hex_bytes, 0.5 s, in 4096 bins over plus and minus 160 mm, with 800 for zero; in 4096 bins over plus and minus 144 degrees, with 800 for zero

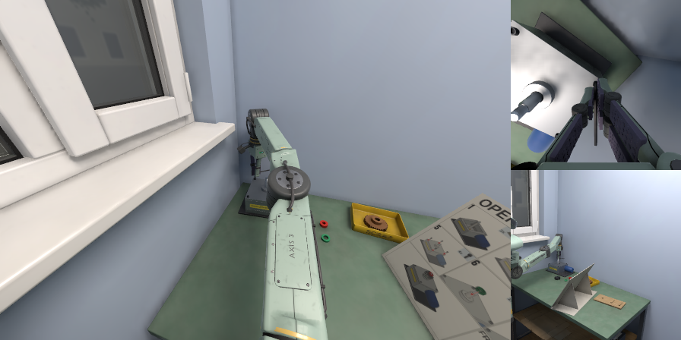R 5 418 678, -2 100 2, -38 -3 92, 4. Base. Camera 537, 0 51 86, 100 0 0

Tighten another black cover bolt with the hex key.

8077E480780080095EFFF800800800
